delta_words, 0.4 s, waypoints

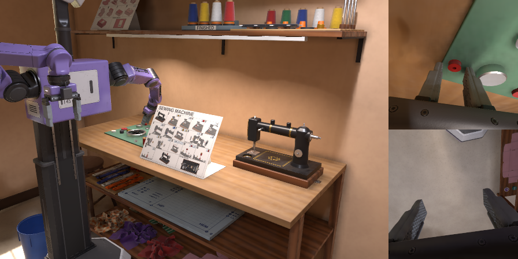R -449 294 1085, 0 100 0, 63 0 77, 94. L -343 615 2216, -39 89 22, -49 0 -87, 36. Base. Camera 1445, 0 29 96, 100 -1 0

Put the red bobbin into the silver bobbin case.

R right 0 L down 2 away 1 cw 1 close 33 B500500500
